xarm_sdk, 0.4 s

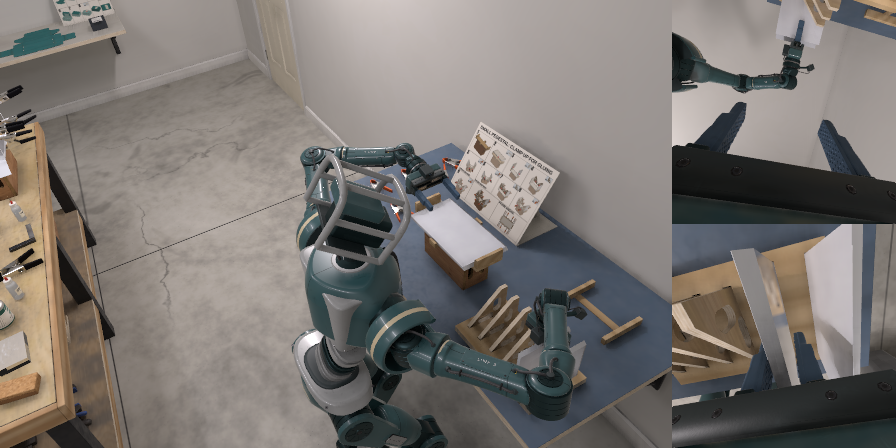R 429 -292 902, 1 0 -100, 0 -100 0, 24. L 397 131 1163, 1 -97 -25, 100 1 0, 84. Base. Camera -325 -876 2163, 27 71 -65, 89 -44 -12
right.set_servo_cartesian([429.5, -292.1, 901.8, 180.0, -0.3, 0.1])
right.set_gripper_position(185)
left.set_servo_cartesian([396.8, 131.4, 1163.2, 179.6, 75.7, 90.1])
left.set_gripper_position(649)
base.move(0.0, 0.0, 0.0)

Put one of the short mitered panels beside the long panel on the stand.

right.set_servo_cartesian([429.1, -292.4, 895.8, 180.0, -0.4, 0.1])
left.set_servo_cartesian([396.7, 131.4, 1163.2, 179.8, 75.6, 90.2])
